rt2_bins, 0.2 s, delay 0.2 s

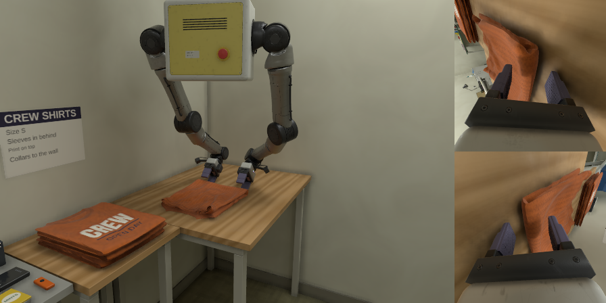R 250 -88 819, -73 21 -65, -63 17 76, 61. L 303 99 819, -73 20 -65, 62 -18 -76, 62. Base. Camera -1186 -304 1302, 96 19 -21, 20 -98 1

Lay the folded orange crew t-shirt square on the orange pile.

0 126 129 128 128 128 128 87 126 129 128 128 128 128 86 128 128 128
